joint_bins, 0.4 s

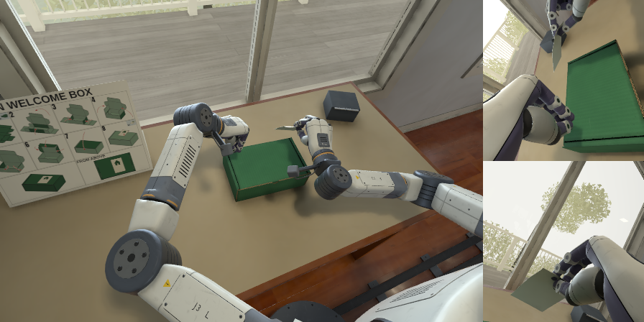R joints 48 22 -70 110 -39 -90 85, 617 -64 203, 81 -12 -57, 54 -25 81, 0, tips 16 40 124, 26 49 125, 5 49 126, -10 44 56, -22 42 51. L joints 72 39 -68 76 105 -63 -46, 632 134 155, 4 -14 -99, -27 95 -14, 0, tips 13 -39 124, 21 -48 125, 4 -49 125, -13 -51 122, -28 -53 109. Torso joints 660. Base. Camera 178 357 775, 52 -28 -80, -37 -93 9

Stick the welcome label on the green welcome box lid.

123 99 114 112 114 119 135 0 127 128 127 127 127 128 128 128 128 128 128 128 128 128 128 128 128 128 128 128 128 128 0 128 128 128 128 128 128 128 128 128 128 128 128 128 128 128 128 128 128 128
